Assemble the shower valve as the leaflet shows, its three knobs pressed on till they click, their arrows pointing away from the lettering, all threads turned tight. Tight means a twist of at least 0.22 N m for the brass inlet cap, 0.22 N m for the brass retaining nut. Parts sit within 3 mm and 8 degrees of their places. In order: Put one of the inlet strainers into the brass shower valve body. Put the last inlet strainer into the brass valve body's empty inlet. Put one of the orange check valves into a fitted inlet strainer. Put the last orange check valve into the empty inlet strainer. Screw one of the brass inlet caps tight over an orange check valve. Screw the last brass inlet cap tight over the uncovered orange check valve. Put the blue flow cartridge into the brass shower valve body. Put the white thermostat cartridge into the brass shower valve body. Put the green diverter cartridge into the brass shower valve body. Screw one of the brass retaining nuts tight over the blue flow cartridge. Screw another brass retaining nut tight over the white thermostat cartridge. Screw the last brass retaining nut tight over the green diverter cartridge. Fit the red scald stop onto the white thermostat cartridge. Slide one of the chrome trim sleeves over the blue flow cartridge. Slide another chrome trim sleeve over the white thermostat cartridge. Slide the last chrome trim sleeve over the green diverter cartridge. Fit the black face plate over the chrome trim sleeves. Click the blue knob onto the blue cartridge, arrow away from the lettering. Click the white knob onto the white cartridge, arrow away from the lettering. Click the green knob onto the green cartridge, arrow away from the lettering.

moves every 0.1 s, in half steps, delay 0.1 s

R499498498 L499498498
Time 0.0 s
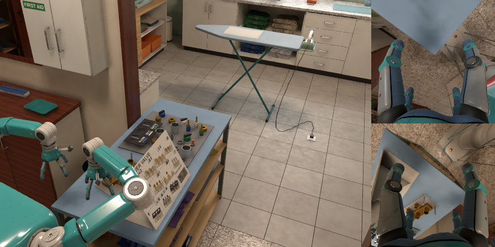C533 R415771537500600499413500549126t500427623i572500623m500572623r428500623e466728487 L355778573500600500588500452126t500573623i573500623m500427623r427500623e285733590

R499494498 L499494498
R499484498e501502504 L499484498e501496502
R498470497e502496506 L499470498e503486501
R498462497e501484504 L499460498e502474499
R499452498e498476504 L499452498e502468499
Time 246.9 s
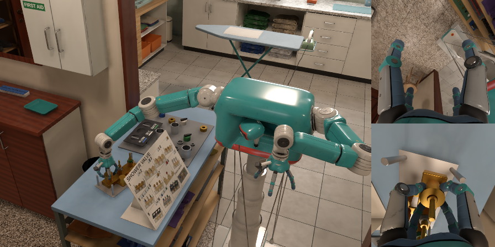C533 R408815607501600499482501598039t500473623i525500622m500525622r473500622e460737652 L594736515501600500408501538126t500573623i573500623m500427623r427500623e665697506

R505494504500556500500
R506494502500518500500
hold
R504494501501500498500
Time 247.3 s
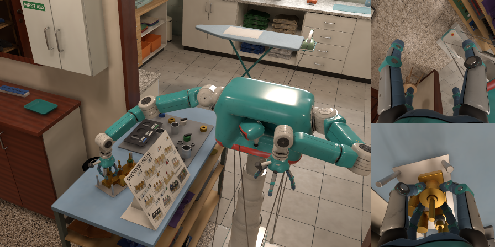C533 R408815607501600499507501600039t500473623i525500622m500525622r473500622e460737652 L594736515501600500408501538126t500573623i573500623m500427623r427500623e665697506

hold
hold
Rt500513495i483499493m500483493r516499494
R506496502500496500500t500503499i496500499m500496499r504500499
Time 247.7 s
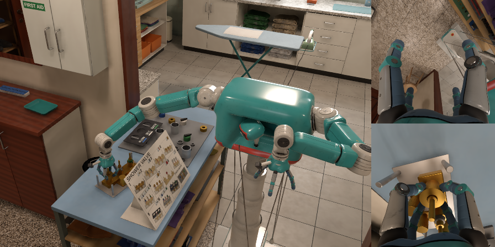C533 R408815607501600499507501600039t500473623i525500622m500525623r472500622e460737652 L594736515501600500408501538126t500573623i573500623m500427623r427500623e665697506

R506496502500486500500t500499500i501500500m500501500r499500500
R504496501500470500500t500498500i502500500m500502500r498500500
R504496501498436499500t500497500i502500500m500503500r497500500
R504498501498406499500t500496500i505500500m500505500r496500500
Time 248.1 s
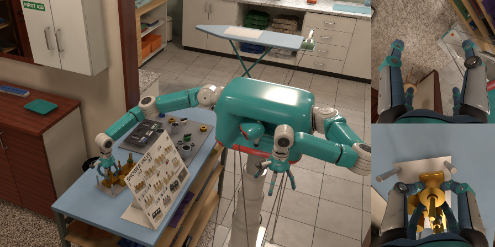C533 R408815607501600499482501598045t500470623i529500623m500528623r470500623e460737652 L595736515501600500408501538126t500573623i573500623m500427623r427500623e665697506

R501498502500392500500i505500500m500505500
R499498502500388500500
R499496502498390499500i502500500
R502496501498390499500
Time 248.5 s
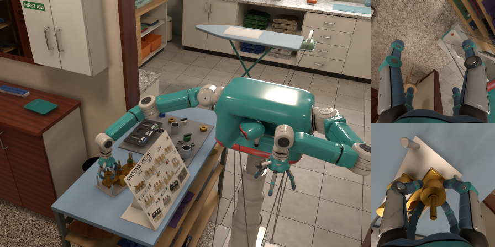C533 R409815608502600499416502554053t500467623i533500623m500533623r467500623e460737652 L595736515501600500408501538126t500573623i573500623m500427623r427500623e665697506

R502496501499388502500m500501500
R500498500499388502500e497492497
R499498502498388499500
R499498502498390499500
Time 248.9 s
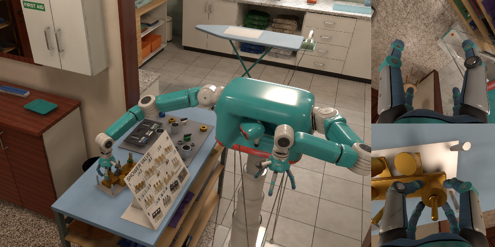C533 R408815608502600499403501474053t500467623i533500623m500533623r467500623e459735652 L595736515501600500408501538126t500573623i573500623m500427623r427500623e665697506

R502498501498390501500
R502498501499388502500
R499496502500388500500
R500498500500388500500
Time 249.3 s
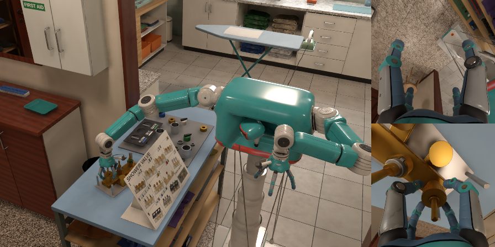C533 R408815608501600499454500411053t500467623i533500623m500533623r467500623e459735652 L595736515501600500408501538126t500573623i573500623m500427623r427500623e665697506

R502498501498390499500
R502498501498390501500
R499496502499388502500
R499496502499388502500
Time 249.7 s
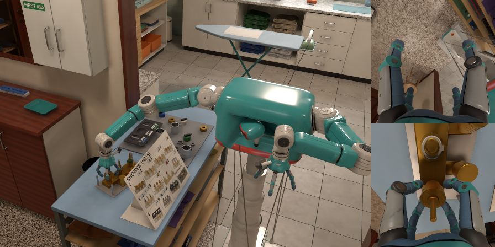C533 R409815607501600499524499403053t500467623i533500623m500533623r467500623e459735652 L595736515501600500408501538126t500573623i573500623m500427623r427500623e665697506

R499498502500390500500e499492497
R502498501500390500500
R500496500498388499500
R499496502498388499500t500505500i496500500m500496500r503500501
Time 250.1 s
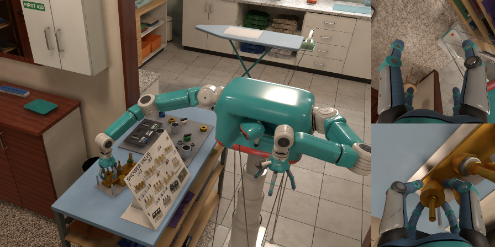C533 R409815607502600500588498452053t500467623i533500623m500533623r467500623e459734652 L595736515501600500408501538126t500573623i573500623m500427623r427500623e665697506

R501498503497390501500i495500500m500495500r504500501
R502498501497396501500t500506500i495500500r504500500
R500498500499434502500t500506500i495500500m500495500r506500500
Rt500501500i495500500m500495500r506500500
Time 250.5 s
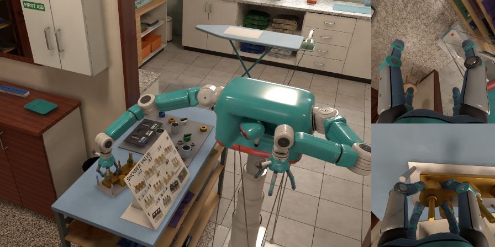C533 R408815607501600499596499529043t500472624i528500623m500528623r471500623e459734652 L595736515501600500408501538126t500573623i573500623m500427623r427500623e665697506

Ri495500500m500495500r501500500
Rt500503499i498500500m500499500r503500499
R501498503500512500500t500512496i489500495m500490496r512500495
R501498503500528500500t500517493i481500491m500482492r521500491
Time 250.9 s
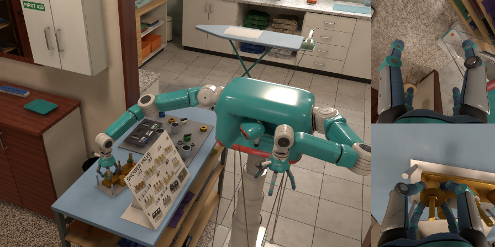C533 R408815607501600499595499530041t500472624i527500624m500527623r472500624e459734652 L595736515501600500408501538126t500573623i573500623m500427623r427500623e665697506

R501496502501558498500
R501496503501586498500t500516494i481500492m500481492r521500492
R501496503500600500500t500517493i480500491m500480491r522500490
R501496503502604501500i479500491m500479491r523500490e498494499
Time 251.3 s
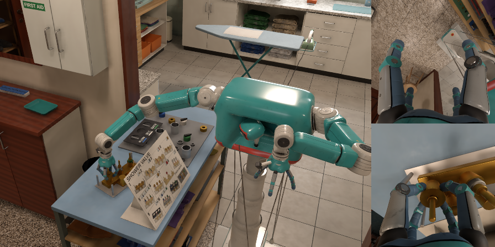C533 R408815607501600499596498472038t500474623i525500623m500526623r473500623e459735652 L595736515501600500408501538126t500573623i573500623m500427623r427500623e665697506

R501496503503602499500t500517493
R501496503501602498500t500519492i476500489m500476489r526500488
R501496503500602500500t500520491i475500488m500475488r527500487
R501496503500602500500
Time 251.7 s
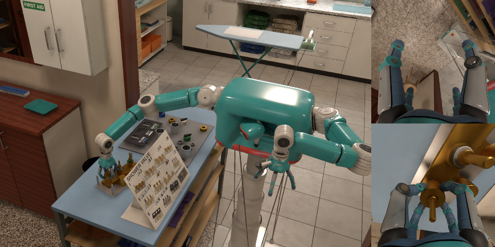C533 R409815607502600499558498418038t500474623i525500623m500526623r473500623e459734652 L595736515501600500408501538126t500573623i573500623m500427623r427500623e665697506

R501496503501604498500
R501494504501604498500
R501494504503602499500
R501496504503602499500
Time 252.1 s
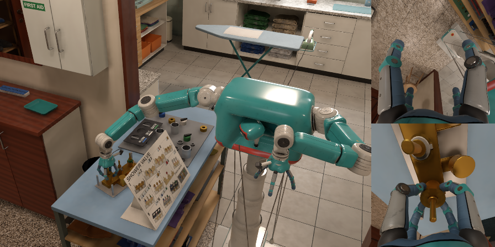C533 R409815607501600499485499401038t500474623i525500623m500526623r473500623e459735652 L595736515501600500408501538126t500573623i573500623m500427623r427500623e665697506

R501494504500604500500
R501494504500604500500e497496501
R501494504501602498500
R501494504503602499500
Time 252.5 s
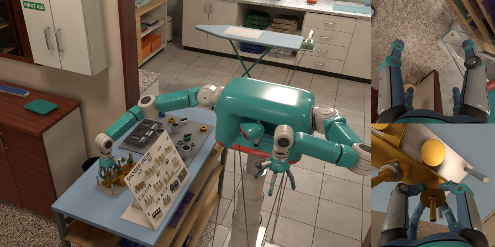C533 R408815607501600499415501447038t500474623i525500623m500526623r474500623e459735652 L595736515501600500408501538126t500573623i573500623m500427623r427500623e665697506

R503494505503604499500
R503494505500604500500
R503494505500602500500
R503494505501602498500
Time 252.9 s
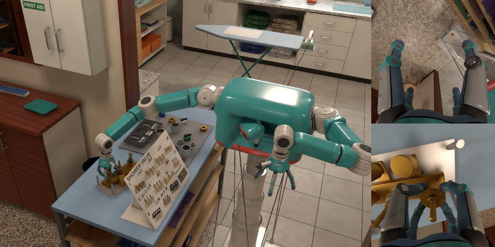C533 R408815607501600499401501511038t500474623i525500623m500526623r474500623e459736652 L594736515501600500408501538126t500573623i573500623m500427623r427500623e665697506

R503494505501604498500e498498499
R503494505501604498500i474499487r525499488
R503494505503604499500
R503494505503596499500
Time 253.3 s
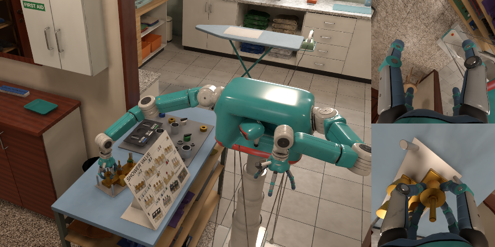C533 R408816607501600499444501583038t500474623i525500623m500526623r474500623e460737652 L594736515501600500408501538126t500573623i573500623m500427623r427500623e665697506

R503494505500562500500
hold
hold
hold
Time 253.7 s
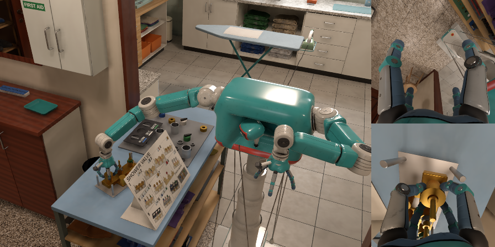C533 R408815607501600499466501594038t500474623i526500623m500526623r474500623e460737652 L594736515501600500408501538126t500573623i573500623m500427623r427500623e665697506

Rt500510496i486500495m500487495r514500495
Rt500499500i499500500m500499500r501500500
Rt500499500i501500500m500501500r499500500
Rt500498500i502500500m500503500r497500500
Rt500498500i502500500m500504500r496500500
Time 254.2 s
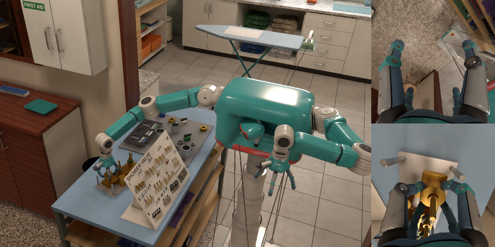C533 R408815608501600499467501594043t500471624i529500624m500528623r472500623e460737652 L595736515501600500408501538126t500573623i573500623m500427623r427500623e665697506

Rt500495499i505500499m500506500r494500500
Rt500495499i505500499
Rt500497500
Rt500499500i502500500
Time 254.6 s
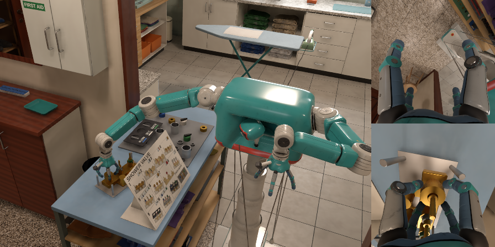C533 R408815608501600499468501595054t500466623i534500623m500533623r467500623e460737652 L595736515501600500408501538126t500573623i573500623m500427623r427500623e665697506

Rm500501500
R502484501
R502462501
R501436503500496500500
R505416506500488500500
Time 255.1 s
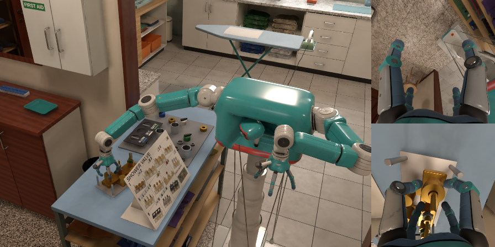C533 R409810608501600499467501595055t500466623i534500623m500534623r466500623e459732655 L595736515501600500408501538126t500573623i573500623m500427623r427500623e665697506

R513424512500468500500t500498500i502500500m500502500r498500500
R524458524500438500500e502448542
R531486535500418500500r498500500e507458546
R532496537500412500500m500501500e507464540
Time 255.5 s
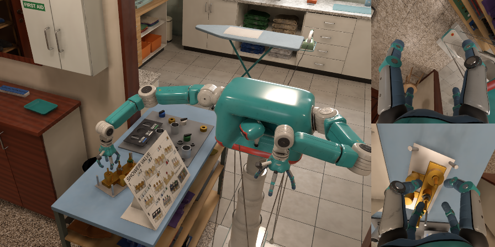C533 R412798611501600500438501579058t500464623i536500623m500535623r465500623e459722664 L595736515501600500408501538126t500573623i573500623m500427623r427500623e664697506

R531496535500412500500e508466536
R532496533500412500500
R533498535500412500500
R533498535499412502500
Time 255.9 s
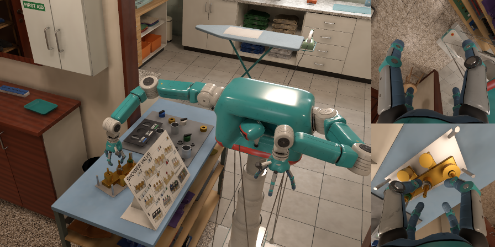C533 R418798618501600500405501532058t500464623i536500623m500536623r464500623e460716670 L595736515501600500408501538126t500573623i573500623m500427623r427500623e664697506

R533498535500412500500
R533496535500410500500
R531496535500412500500
R531498535502416501500
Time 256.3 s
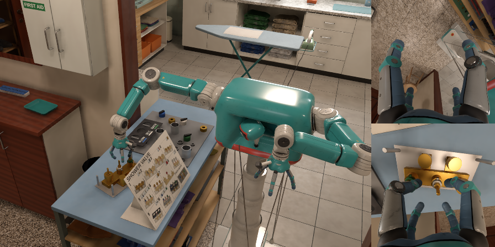C533 R426798626500600500406500466058t500464623i536500623m500536623r464500623e462705675 L595736515501600500408501538126t500573623i573500623m500427623r427500623e664697506

R527498529502428501500
R521498521500446500500
R512498514500466500500
hold
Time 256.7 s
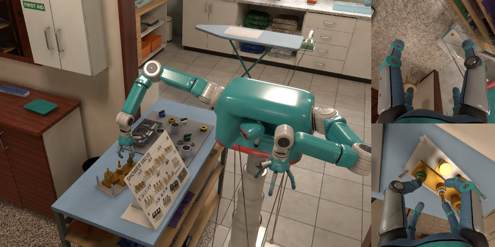C533 R432798632500600500438499421058t500464623i536500623m500536623r464500623e465697676 L595736515501600500408501538126t500573623i573500623m500427623r427500623e664697506

R501496502
hold
hold
B498500500
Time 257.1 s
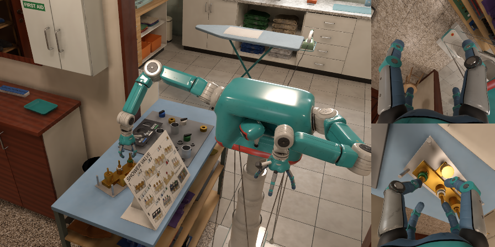C533 R432798632500600500441500419058t500464623i536500623m500536623r464500623e465697677 L595736515501600500408501538126t500573623i573500623m500427623r427500623e664697506

B493500500
B486500500
B478500500
B471500500
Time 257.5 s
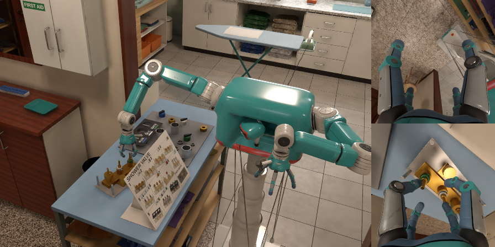C533 R433798636500600500441500420058t500464623i536500623m500536623r464500623e467697682 L596736519501600500408501538126t500573623i573500623m500427623r427500623e667697512

B464500500
B457500500
B450500500
B444500500
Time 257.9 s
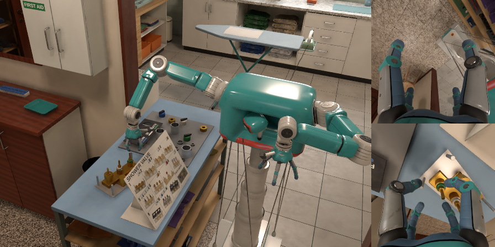C533 R440798652500600500441500420058t500464623i536500623m500536623r464500623e474697699 L603736534501600500408501538126t500573623i573500623m500427623r427500623e674697529

B440500500
B436500500
B433500500
B430500500
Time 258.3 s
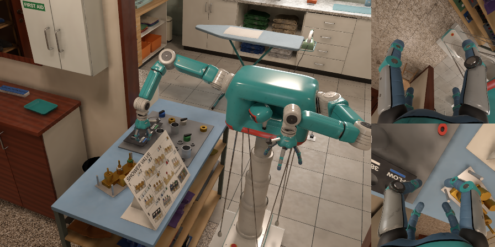C533 R449798673500600500441500420058t500464623i536500623m500536623r464500623e482697717 L612736556501600500408501538126t500573623i573500623m500427623r427500623e682697547

B429500500
B428500500
B428500500
B430500500
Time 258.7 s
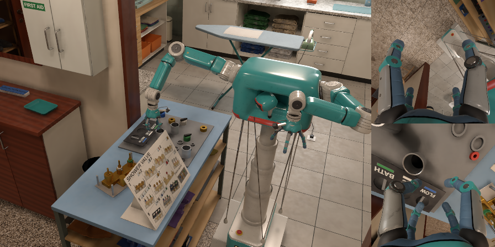C533 R462798705500600500441500420058t500464623i536500623m500536623r464500623e497697753 L625736588501600500408501538126t500573623i573500623m500427623r427500623e697697583

B432500500
R500498500 B434500500
B438500500
B443500500
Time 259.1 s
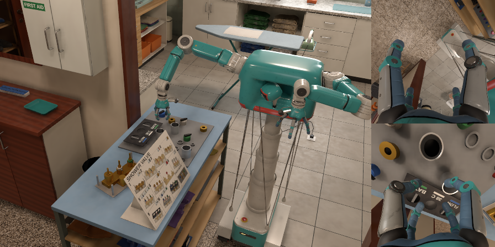C533 R474798732500600500440500420058t500464623i536500623m500536623r464500623e508697779 L637736615501600500408501538126t500573623i573500623m500427623r427500623e708697609

B449500500
B455500500
B461500500
B468500499
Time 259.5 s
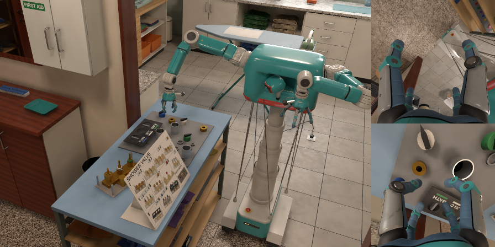C533 R481798750500600500441500420058t500464623i536500623m500536623r464500623e514697794 L644736633500600500408501538126t500573623i573500623m500427623r427500623e714697624

B475500499
B483500499
B491500500
hold
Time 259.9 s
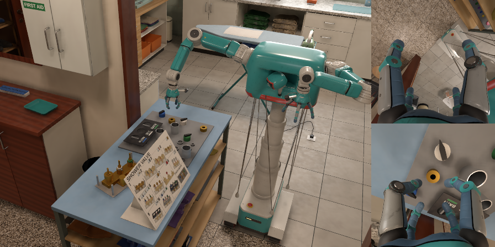C533 R486798761500600500440499420058t500464623i536500623m500536623r464500623e519697805 L649736643500600500408501538126t500573623i573500623m500427623r427500623e718697635

hold
hold
hold
hold
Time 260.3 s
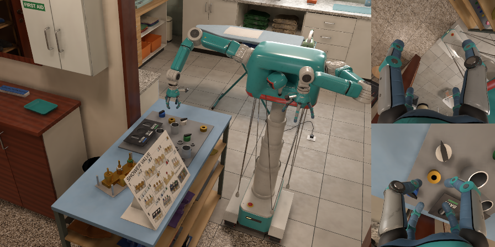C533 R486798760500600500440500420058t500464623i536500623m500536623r464500623e519697805 L649736643501600500408501538126t500573623i573500623m500427623r427500623e719697635

hold
hold
R500504500500488500500
R500510500500472500500
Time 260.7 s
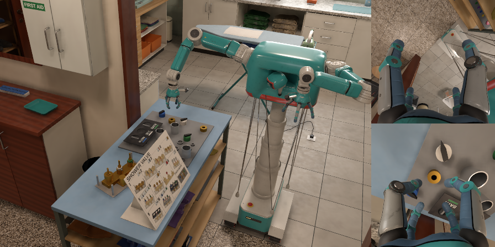C533 R486798760500600500440500420058t500464623i536500623m500536623r464500623e519697805 L649736643501600500408501538126t500573623i573500623m500427623r427500623e718697635

R498516499500456500500
R500524500500444500500
R500528500502438501500
R498530499502438501500
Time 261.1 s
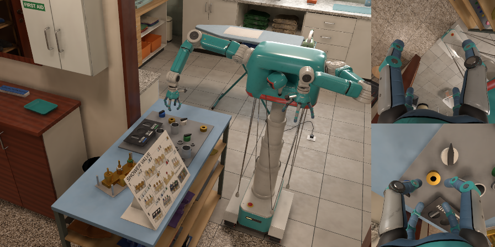C533 R486803760500600500473500404058t500464623i536500623m500536623r464500623e518704806 L649736643501600500408501538126t500573623i573500623m500427623r427500623e718697635

R498542499500442500500
R498556499500450500500
R499558502500470500500
R500548500
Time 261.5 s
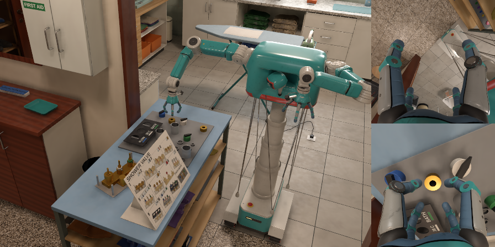C533 R485813760500600500513500401058t500464623i536500623m500536623r464500623e518718807 L649736643500600500408501538126t500573623i573500623m500427623r427500623e718697635

R502528501
R502508501500500500500
hold
hold
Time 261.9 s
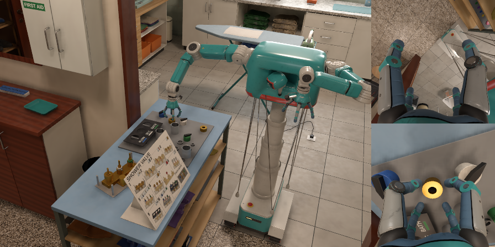C533 R485818760500600500515500401058t500464623i536500623m500536623r464500623e519721807 L649736643501600500408501538126t500573623i573500623m500427623r427500623e718697635

R498510501500472500500
R496522501502446501500
R498530501502460501500
R499532502500486500500t500504500i496500500m500496500r504500500
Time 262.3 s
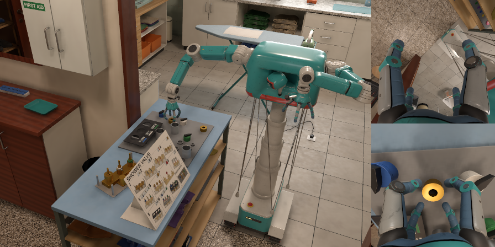C533 R484823760500600501539501408058t500464623i536500623m500536623r464500623e519726806 L649736643501600500408501538126t500573623i573500623m500427623r427500623e718697635

R502520501t500505500i495500500m500495500r505500500
R500506500t500505500r505500500
Rt500505500i495500500m500495500r505500500
Rt500505500i495500500m500495500r505500500
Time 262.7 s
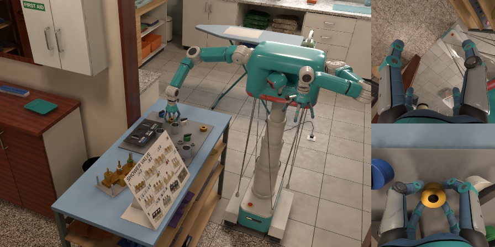C533 R484826760500600500540500408047t500470623i531500623m500531623r469500623e519729806 L649736643501600500408501538126t500573623i573500623m500427623r427500623e718697635

Rt500505500i495500500m500495500r505500500
Rt500505500i495500500m500498500r505500500
Rt500501500i499500500r502500500
Rt500509497i487500496m500486495r514500495
Rt500517492i476500489m500474488r525500488
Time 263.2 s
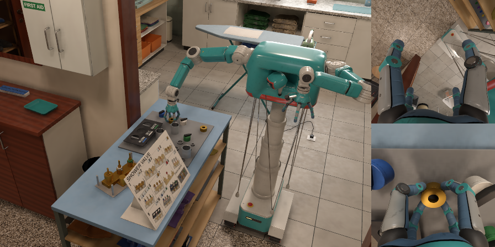C533 R484826760500600500540500408043t500473624i528500623m500529623r472500624e519729806 L649736643501600500408501538126t500573623i573500623m500427623r427500623e718697635

Rt500523488i468500482m500467482r532500481
Rm500469483r531500483
Rt500521489i470500483
Ri470500484
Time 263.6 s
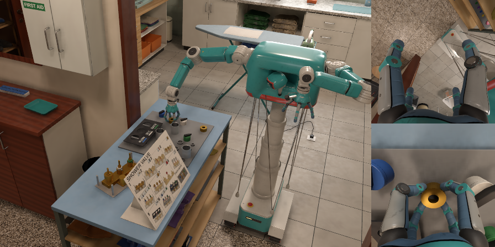C533 R484826760500600500540500408038t500475622i526500622m500527622r474500622e519729806 L649736643501600500408501538126t500573623i573500623m500427623r427500623e718697635

hold
R500492500
R500474500
R500452500500498500500
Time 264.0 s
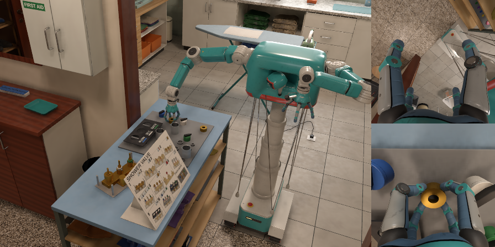C533 R484826759500600500540500408038t500475622i526500622m500527622r474500622e519728806 L649736643501600500408501538126t500573623i573500623m500427623r427500623e718697635

R493430489500482500500
R485422474500464500500
R475436459500440500500
R466454448500422500500
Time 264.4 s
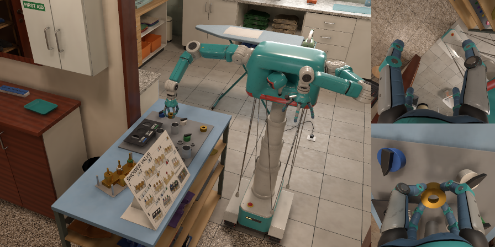C533 R482811756500600500557500418038t500475622i526500622m500527622r474500622e517717804 L649736643501600500408501538126t500573623i573500623m500427623r427500623e718697635

R461464442501416498500
R461466442500414500500
R465466443500412500500
R465466443502412501500
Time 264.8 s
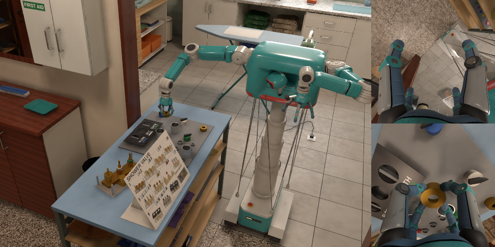C533 R474804743500600500594500467038t500475622i526500622m500527622r474500622e514723795 L649736643501600500408501538126t500573623i573500623m500427623r427500623e718697635

R465468445502416501500
R466468448500422500500
R474474461500438500500
R485482474500458500500
